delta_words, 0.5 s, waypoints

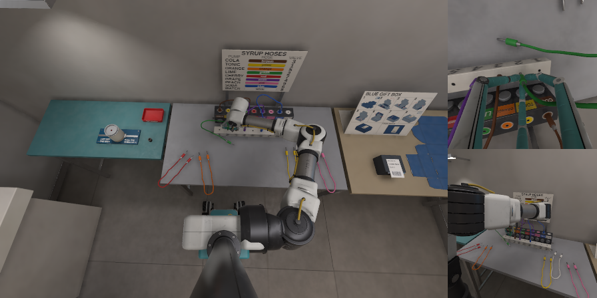R 24 1083 587, -18 98 13, -78 -22 59, 11, tips 0 -12 198, 10 6 199, -10 6 199. Base. Head 0 68. Camera 1168, 0 93 37, 100 0 0

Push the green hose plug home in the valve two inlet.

R right 0 open 9t500521491i471484486m529483485 B500500500
